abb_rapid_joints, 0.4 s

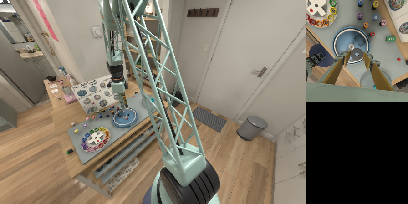R joints 12 32 114 -1 33 -58, 702 -144 160, 2 -2 -100, 74 -68 2, 54. Torso joints 166. Base. Camera 41 150 746, 55 -54 -64, -70 -71 0
MoveAbsJ [11.8,31.7,114.3,-1.3,32.9,-58.1], vmax, fine, tool0;
g_MoveTo 54.0;
Set_torso [165.8];
Set_base [0.0,0.0,0.0];

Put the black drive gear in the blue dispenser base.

MoveAbsJ [10.2,31.3,116.4,0.0,32.4,-61.4], vmax, fine, tool0;
g_MoveTo 49.6;
Set_base [-0.1,0.0,0.0];
